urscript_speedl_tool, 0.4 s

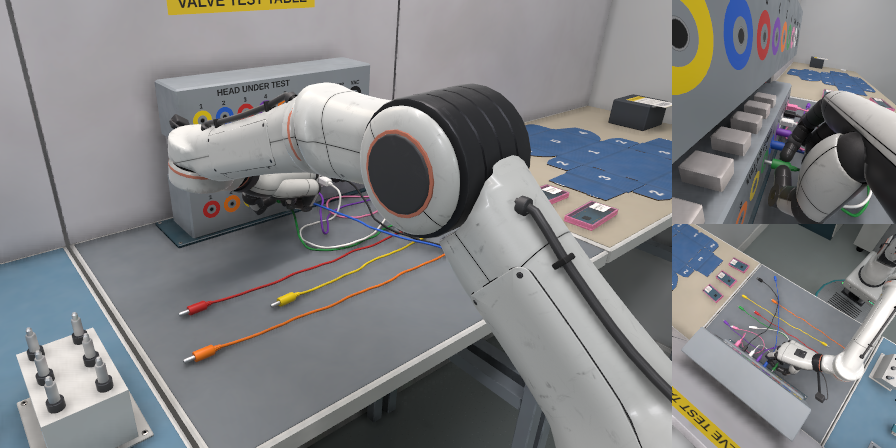R -101 413 908, -8 82 56, 81 -28 52, 0, tips 24 51 154, 26 79 157, 9 63 90, -15 61 80, -31 59 73. Base. Camera 1312, 1 45 89, 100 -1 0

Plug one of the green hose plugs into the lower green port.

speedl(in_tool([0.012, -0.002, 0.005, 0.00, 0.00, 0.00]), a=5)
rq_move(254)
set_thumb([0.004, 0.024, -0.012])
set_index([0.005, -0.023, -0.012])
set_middle([0.000, 0.002, 0.000])
set_ring([-0.002, 0.000, -0.002])
set_little([-0.002, 0.000, -0.003])
set_base([0.000, 0.000, 0.000])
